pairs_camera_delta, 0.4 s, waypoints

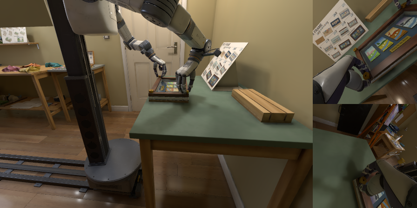R 145 -67 685, 3 92 40, -81 26 -52, 20, tips 15 27 124, 24 62 126, 6 63 125, -10 40 66, -21 39 59. L 25 -210 1024, 3 92 40, -97 -7 23, 20, tips 15 -29 125, 24 -63 126, 6 -64 125, -10 -41 66, -21 -39 59. Base. Camera 1078, -3 -92 -40

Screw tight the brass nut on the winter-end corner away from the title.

R: position x=-1 y=+0 z=+0 rotation rx=+0.7 ry=+19.6 rz=+8.5 grip=-17 thumb thumb_x=+2 thumb_y=+21 thumb_z=-6 index index_x=-2 index_y=-12 index_z=-4 middle middle_x=+0 middle_y=-10 middle_z=-4 ring ring_x=+0 ring_y=+0 ring_z=-5 little little_x=+1 little_y=+0 little_z=-4 | L: position x=+1 y=+1 z=-1 rotation rx=+0.9 ry=+18.4 rz=+8.5 grip=-17 thumb thumb_x=+2 thumb_y=-20 thumb_z=-6 index index_x=-2 index_y=+13 index_z=-4 middle middle_x=+0 middle_y=+11 middle_z=-4 ring ring_x=+0 ring_y=+0 ring_z=-5 little little_x=+1 little_y=+0 little_z=-4 | base forward=+0 left=+0 turn_left=+0.0
